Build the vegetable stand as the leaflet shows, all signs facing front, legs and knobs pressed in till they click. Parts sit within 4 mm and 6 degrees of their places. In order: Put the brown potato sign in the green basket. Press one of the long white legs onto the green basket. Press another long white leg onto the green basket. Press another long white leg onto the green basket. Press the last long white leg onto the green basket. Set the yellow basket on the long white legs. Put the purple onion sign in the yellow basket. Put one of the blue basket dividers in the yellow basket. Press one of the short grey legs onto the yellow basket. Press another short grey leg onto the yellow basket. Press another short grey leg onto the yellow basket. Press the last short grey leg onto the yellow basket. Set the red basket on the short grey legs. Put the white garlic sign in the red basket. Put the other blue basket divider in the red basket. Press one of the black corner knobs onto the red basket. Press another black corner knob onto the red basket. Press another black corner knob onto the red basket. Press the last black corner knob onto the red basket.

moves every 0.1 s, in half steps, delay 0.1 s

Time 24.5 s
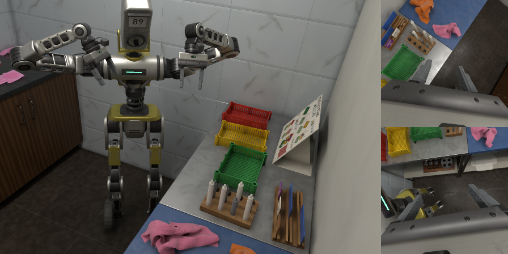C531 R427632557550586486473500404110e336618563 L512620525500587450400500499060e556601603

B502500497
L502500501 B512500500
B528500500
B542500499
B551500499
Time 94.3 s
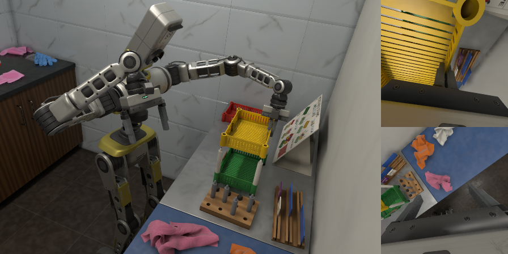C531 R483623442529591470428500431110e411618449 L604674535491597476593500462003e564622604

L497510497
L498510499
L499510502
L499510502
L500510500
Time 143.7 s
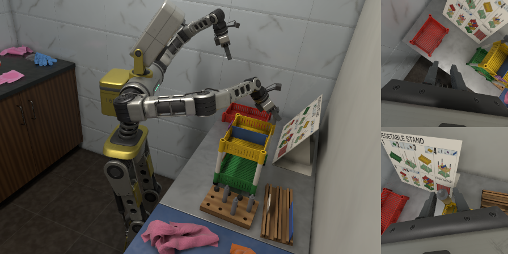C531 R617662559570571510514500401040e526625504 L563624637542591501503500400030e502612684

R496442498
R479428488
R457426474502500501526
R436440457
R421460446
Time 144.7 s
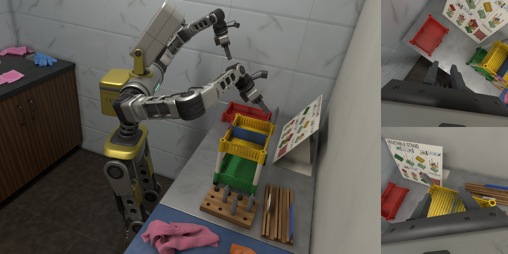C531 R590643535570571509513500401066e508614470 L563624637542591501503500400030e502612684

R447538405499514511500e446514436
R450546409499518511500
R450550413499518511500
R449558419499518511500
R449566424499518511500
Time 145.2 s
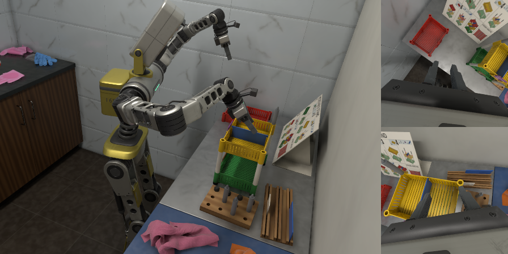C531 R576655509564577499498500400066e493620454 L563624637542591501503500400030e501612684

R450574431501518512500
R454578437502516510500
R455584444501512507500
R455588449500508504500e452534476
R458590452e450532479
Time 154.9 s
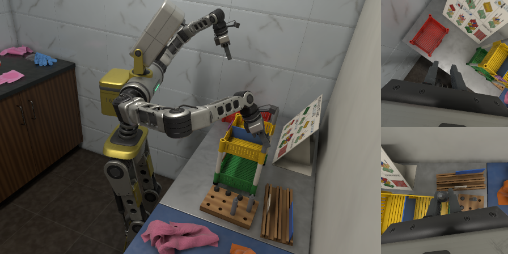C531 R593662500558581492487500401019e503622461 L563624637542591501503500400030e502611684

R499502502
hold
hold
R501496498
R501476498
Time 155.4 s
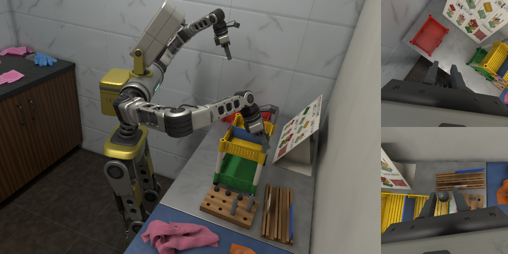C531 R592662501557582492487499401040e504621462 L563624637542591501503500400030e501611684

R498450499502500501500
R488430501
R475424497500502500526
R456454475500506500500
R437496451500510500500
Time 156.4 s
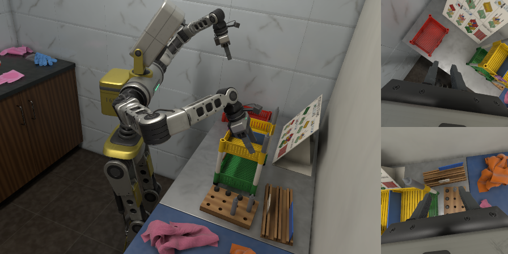C531 R572659481555582484472500404066e483623447 L563624637542591501503500400030e501611685

R468584454502514501500
R474588461502514501500
R477592468500514500500
R480592471500512500500
R481590474500508500500e484526492
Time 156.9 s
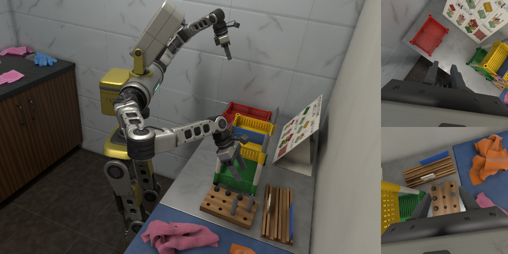C531 R564684470553582478460500408066e476633443 L563624637542591501503500400030e501611685

R486584483500506500500e496518498
R493570490
R499540497
R500514500
hold
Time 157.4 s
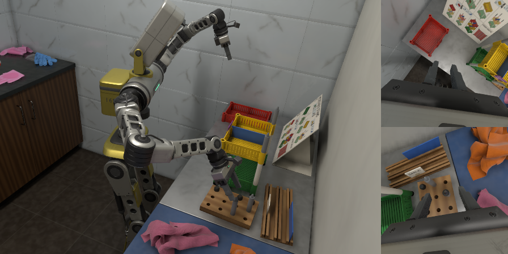C531 R563699468552582476458500409066e475637442 L563624637542591501503500400030e502611685

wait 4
R502498501
hold
hold
hold
R503530497498500499474
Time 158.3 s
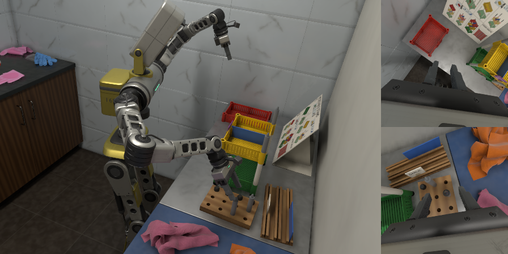C531 R563698468552582476458500409066e475637442 L563624637542591501503500400030e501611684

R510560493
R510568492
R510558493500498500500
R507544494
R506532496
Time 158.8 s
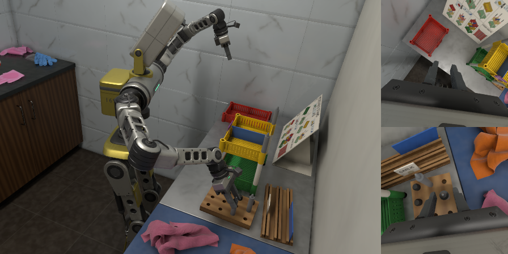C531 R565711466552582476458500409040e479641444 L563624637542591501503500400030e502611685

R503516499
hold
hold
R500500500499500502460
hold
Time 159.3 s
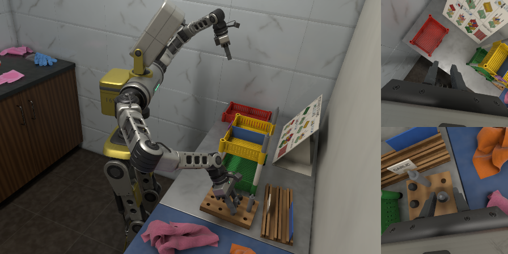C531 R566716466552582476459500409039e481643444 L563624637542591501503500400030e502611685

hold
hold
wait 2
R500472500501500498500e495486497
R498442504e485476493
R495422515e486472496 Le497498501
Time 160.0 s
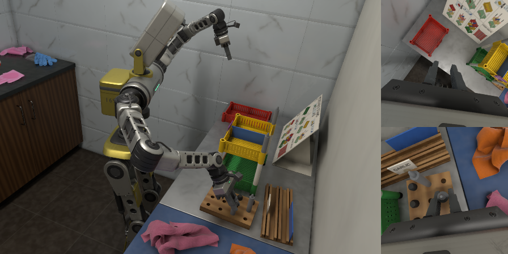C531 R566711466552582476459500409019e479640444 L564624637542591501503500400030e501611685

R492414532
R489412543500498500500
R486412551500494500500
R485414552502492501500
R486416555502490501500e509466509
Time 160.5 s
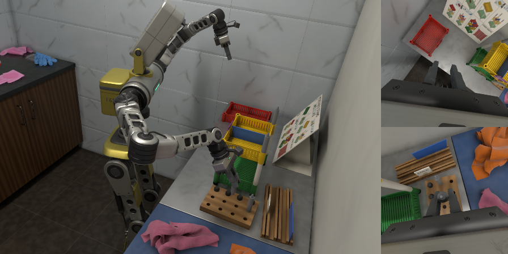C531 R563688476553582478461500408019e478633443 L563624637542591501503500400030e501611685

R488418559500490500500
R489418561499492502500
R493424567499492502500
R497430573500490500500
R503436580500490500500e545452536
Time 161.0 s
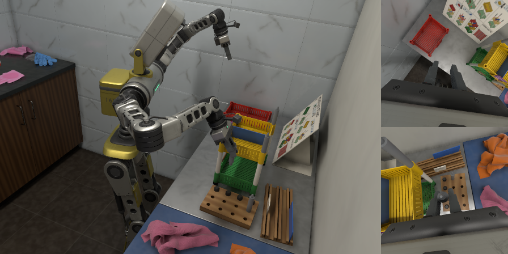C531 R560667492554582482469500405019e483625447 L563624637542591501503500400030e501611684

R508444587500492500500
R515454593500492500500
R518464594502490501500
R524474597502490501500
R525482598501490498500
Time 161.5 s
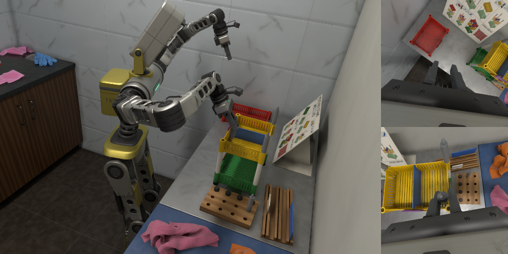C531 R563652519555582488478500402019e501612464 L563624637542591501503500400030e501611685

R527488598501490498500e552476574
R530490597500492500500e547478579
R530490597500492500500e546484583
R529492599501492498500e541490583
R526492600501494498500e534492588
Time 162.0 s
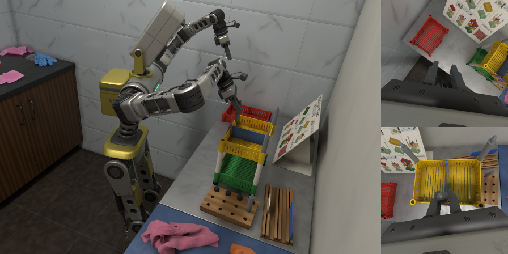C531 R570649546556582492486500401019e514607486 L563624637542591501503500400030e501611685

R525492599
R523494599
R521504593
R513528563
R507546528
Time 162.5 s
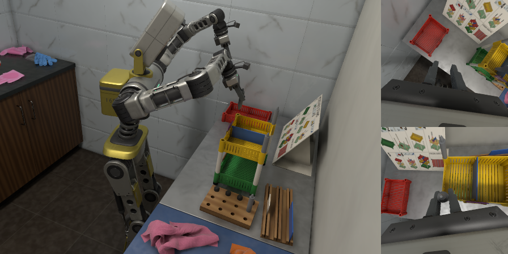C531 R576649573557582493488500401019e520608510 L563624637542591501503500400030e501611684

R504534506
hold
hold
hold
R498500499
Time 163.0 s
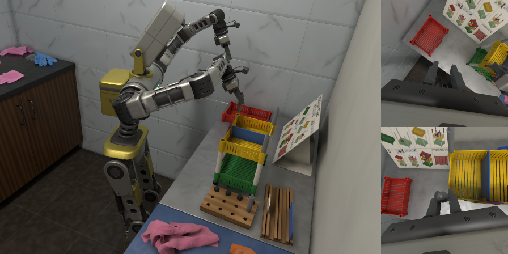C531 R577655575557582493488500401019e521610511 L563624637542591501503500400030e501611684

R501504498
R501510498499500502500
R501512498
R500512500
R500512500498500499500
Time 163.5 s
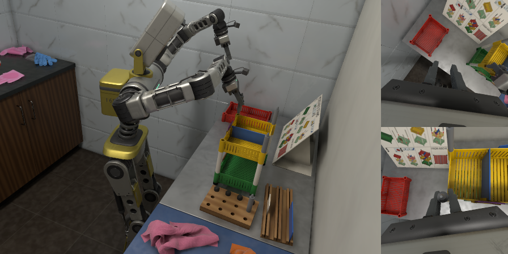C531 R577657574556582493488500401019e522611510 L563624637542591501503500400030e501611684

R500512500
R500512500
R500512500
R500510500
R498510499
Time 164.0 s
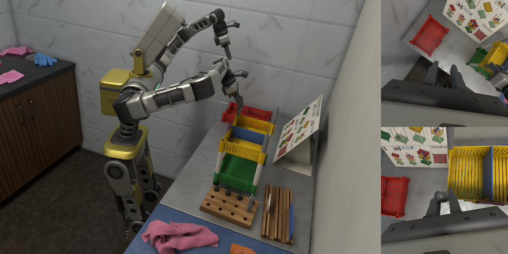C531 R577660574556582492488499401019e522612511 L563624637542591501503500400030e501611684

R498510499
R500512500
R500512500
R500512500
R500518500
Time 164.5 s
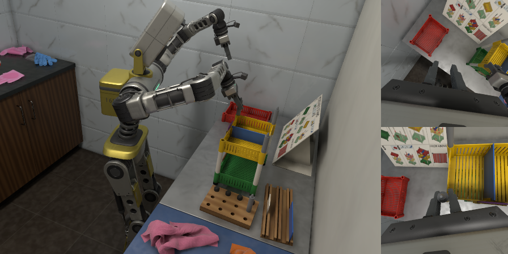C531 R577662574557582492488499401019e523613510 L563624637542591501503500400030e501611684

R500522500
R500526500
R500530500
R501536498
R503502499499500502500
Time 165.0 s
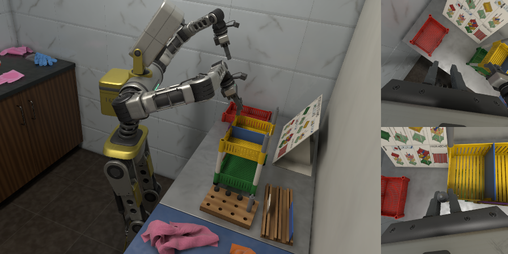C531 R577662574558581493488500401019e523613510 L563624637542591501503500400030e501611685

hold
hold
hold
hold
hold
R500502500499498502521
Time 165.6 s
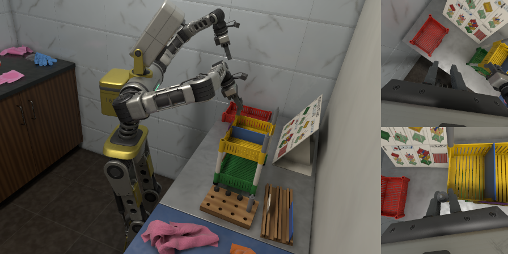C531 R577662574557582493488500401019e523613510 L563624637542591501503500400030e501611684

hold
hold
hold
R498486499
R500458500
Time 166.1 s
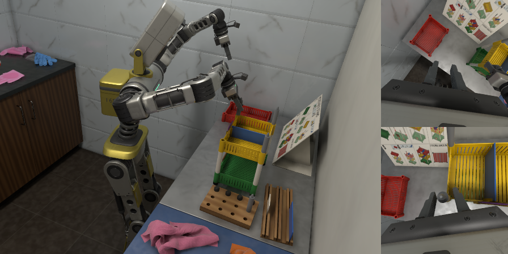C531 R577661574557582493489499401040e522613510 L563624637542591501503500400030e501611684

R500430496500502500500
R499410488500504500500
R499416469500506500526
R497444435500508500500
R497474406500508500500
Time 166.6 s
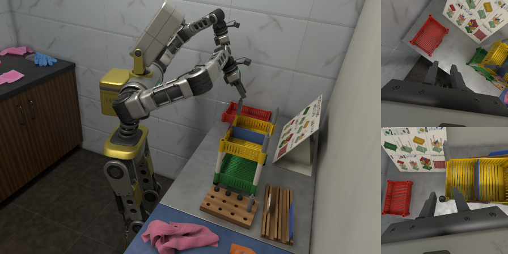C531 R577642567556582491484499401066e518605505 L563624637542591501503500400030e501611684

R498496394500508500500
R497508393500508500500
R497514393500506500500
R498518394500506500500
R498522395499508502500
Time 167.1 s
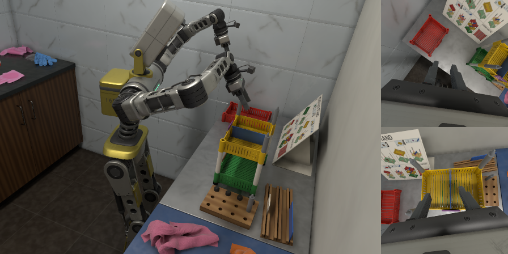C531 R576643537556582487478500402066e512608481 L563624637542591501503500400030e501611684

R498524395499508502500
R498528395500508500500e457520430
R499532398500508500500
R500538401500508500500
R502548404500508500500
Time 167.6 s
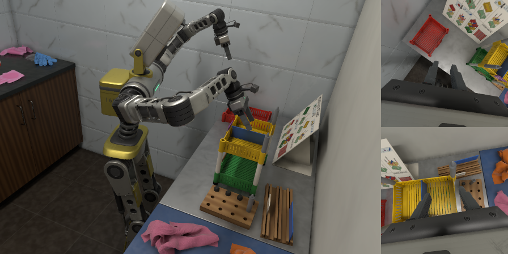C531 R576652509555582483471500404066e501615462 L563624637542591501503500400030e501611685

R502556409498508499500
R504564416500506500500
R507572424500506500500
R508580431500508500500
R509586438500508500500e485530484
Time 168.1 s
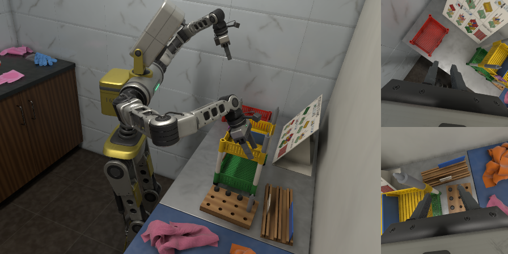C531 R577671486553582480464500407066e492626451 L563624637542591501503500400030e501611685

R509588442500508500500
R509590447500506500500
R508588455500506500500
R504580473498506499500
R501560489
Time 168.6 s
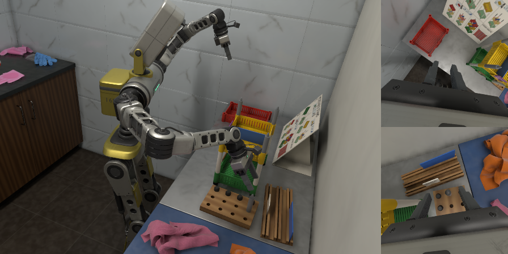C531 R579693473552582477459500409066e490634449 L563624637542591501503500400030e501611685

R499528497
hold
hold
R507530499500500500474
R512560497
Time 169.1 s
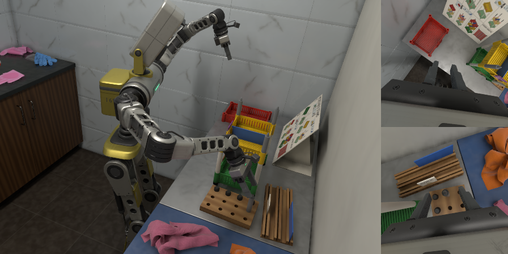C531 R580701472552582476458499409048e492638450 L563624637542591501503500400030e501611685

R513566495e517520510
R511558496
R508544497501500498500
R505532498
R503516499
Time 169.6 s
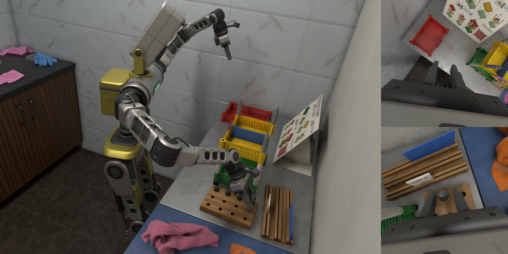C531 R582715471552582476458500409040e495644452 L563624637542591501503500400030e501611685

R502504501
hold
R500498500500500500460
hold
R500500500
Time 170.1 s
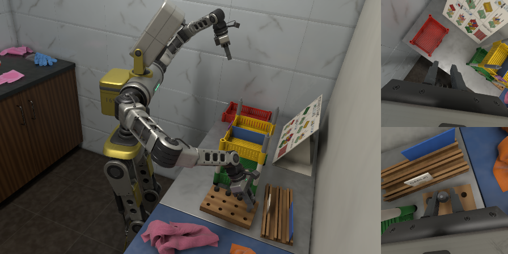C531 R583716471552582476458500409019e495644452 L563624637542591501503500400030e501611685

hold
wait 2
R500472500
R497440501
R491418511
R483410523e484462491
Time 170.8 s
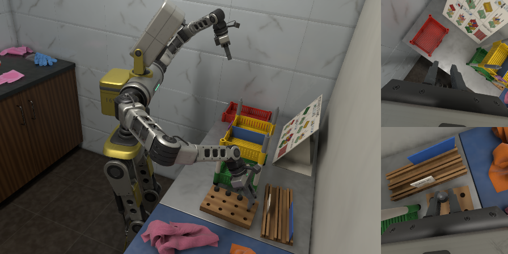C531 R582705472553582476458500409019e493640450 L563624637542591501503500400030e501611685

R474410537e487458494
R467412544500498500500e488460497
R462416549
R462414549
R461416550499498502500
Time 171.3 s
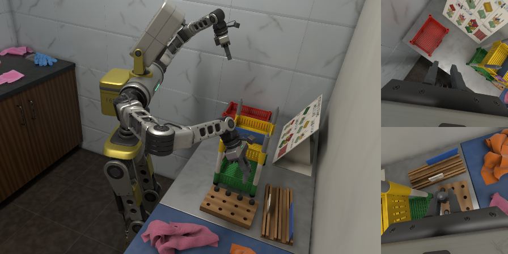C531 R573680484553581477459500409019e490629449 L563624637542591501503500400030e501611684

R463416551
R462418553
R461420557502498501500e506456516
R462422559e510450522
R461428566500498500500
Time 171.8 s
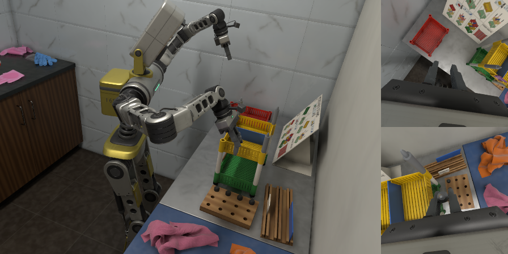C531 R563660498553582478461500408019e490621452 L563624637542591501503500400030e501611684

R461444575
R461464579
R473504558
R487538529
R496534509502498501500
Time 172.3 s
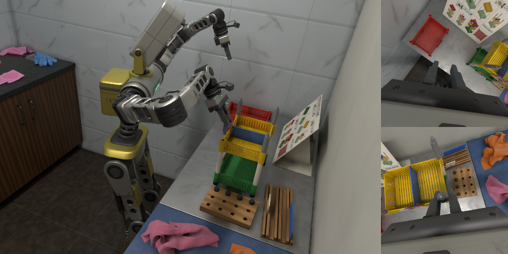C531 R553653516553582477461500408019e498612461 L563624637542591501503500400030e501611685

hold
hold
hold
R502502501
R503506499
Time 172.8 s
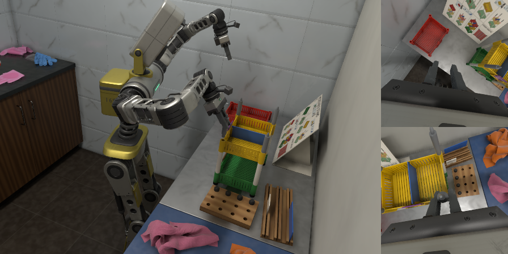C531 R553655516553582479462500407019e498613460 L563624637542591501503500400030e501611685

R502510501498500499500
R500510500
R500510500
R500512500499500502500
R500512500
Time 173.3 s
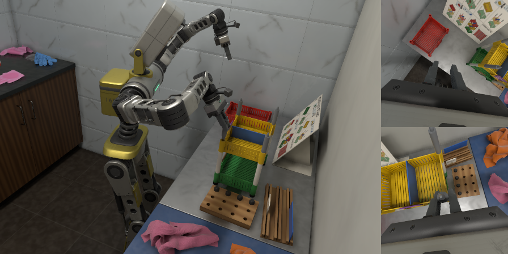C531 R553658516553582478462499407019e499614461 L563624637542591501503500400030e501611685

R500510500
R500510500
R500512500
R500512500
R500512500
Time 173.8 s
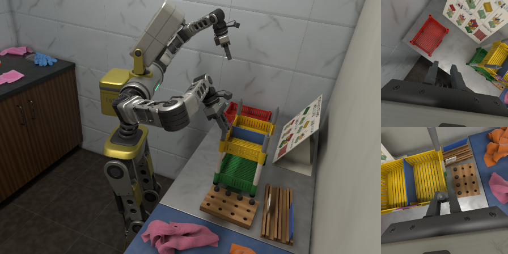C531 R553661516553582477462499407019e500615461 L563624637542591501503500400030e501611685

R500512500
R500510500
R500510500
R500516500
R501520498e500502500
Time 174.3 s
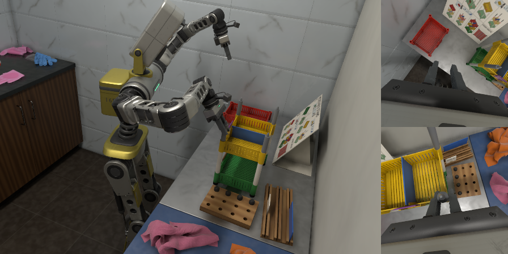C531 R553662516554581477462499408019e500616460 L563624637542591501503500400030e501611685

R501526498
R503528499
R503502499500500500500
hold
R503502499499500502500
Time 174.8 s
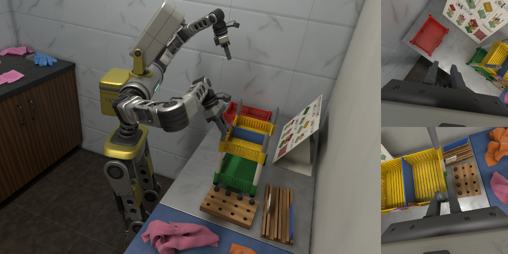C531 R553662516554581478462500408019e499616460 L564624637542591501503500400030e501611685

hold
hold
hold
hold
hold
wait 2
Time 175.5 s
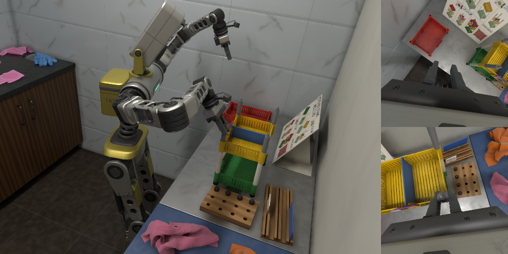C531 R553662516554581478462500408019e499616460 L563624637542591501503500400030e501611684

hold
hold
R502502501499500502521 L509526515500490500526
R502498501 L517554530500478500500
R502476501 L523574541500470500500
R500448500 L522582548500466500500
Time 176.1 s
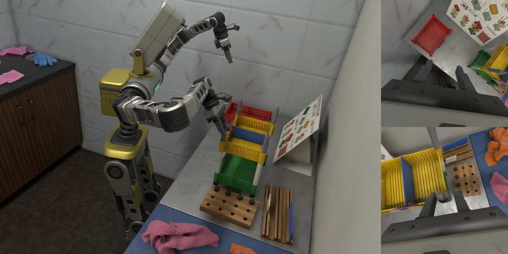C531 R554662516553582478462499408040e499615461 L566632641542591506514500401056e501616687

R499426493 L519586549500464500500
R497416483501498503500 L519588549500462500500
R493420462502498505500 L519590550500464500500e487528514
R489430442504498506500 L517590550500464500500
R478444428505498509500 L517588550501464498500
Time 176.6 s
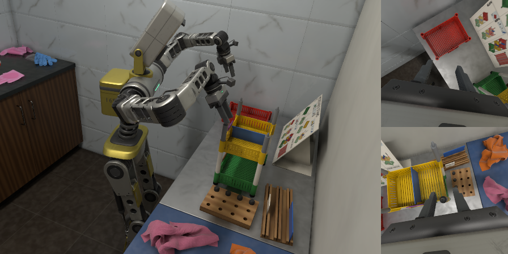C531 R553641510551583479463499407040e491610457 L571656655537591519547500412056e498626691

R471458419505496509500 L517590550500462500500
R469466415503496508500e438516463 L517588550500462500500
R465470413502498510500e440514468 L519588550500464500500
R464470415502498510500 L520588551500464500500
R467470419503496508500 L523586550500464500500
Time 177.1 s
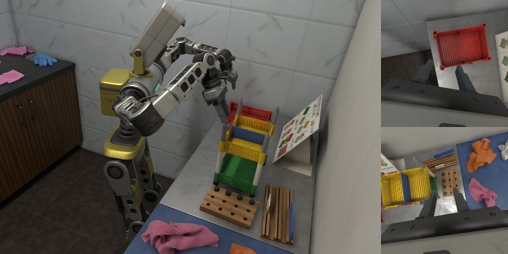C531 R544630487544588484466500406040e475614447 L576681669528591531575500434056e501631691

R473470430503498508500 L525584551501464498500
R479468444502498505500 L524584548503464499500
R489480471 L515580534500472500500
R498494490499500502500 L507570514500482500500
R500500500 L500540504500490500500
